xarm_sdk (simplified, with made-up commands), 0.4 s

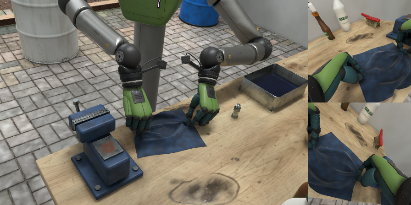R 639 184 930, 3 -4 -100, 75 67 -1, 0, tips 15 39 123, 16 55 124, 6 45 63, -10 43 56, -22 42 51. L 530 319 915, 25 -32 -91, -79 -61 0, 0, tips 17 -34 125, 17 -50 125, 6 -44 74, -10 -40 66, -21 -39 59. Camera 1224 361 1518, -77 -19 -62, -30 95 9
right.set_servo_cartesian([639.5, 183.9, 930.2, -179.6, 2.9, 131.8])
right.set_gripper_position(0)
right.move_thumb(15.5, 39.5, 122.6)
right.move_index(16.4, 54.7, 123.9)
right.move_middle(6.4, 44.8, 62.9)
right.move_ring(-10.1, 43.2, 55.7)
right.move_little(-22.3, 41.8, 50.8)
left.set_servo_cartesian([529.6, 318.6, 915.0, -179.7, -24.1, -52.7])
left.set_gripper_position(0)
left.move_thumb(16.8, -34.3, 125.1)
left.move_index(16.9, -49.9, 124.9)
left.move_middle(6.4, -43.7, 74.2)
left.move_ring(-9.6, -40.1, 65.8)
left.move_little(-21.5, -38.7, 59.2)

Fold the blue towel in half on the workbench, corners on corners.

right.set_servo_cartesian([639.7, 184.1, 930.0, -179.5, 2.9, 131.8])
right.move_thumb(16.3, 51.3, 118.0)
right.move_index(18.3, 43.3, 119.2)
right.move_middle(6.4, 44.7, 63.5)
right.move_ring(-10.2, 43.4, 55.5)
right.move_little(-22.0, 41.8, 50.8)
left.set_servo_cartesian([529.7, 319.0, 912.4, -179.6, -24.0, -52.7])
left.move_thumb(14.8, -44.1, 124.5)
left.move_index(17.2, -48.2, 124.2)
left.move_middle(6.3, -43.3, 74.8)
left.move_little(-21.1, -38.8, 58.6)
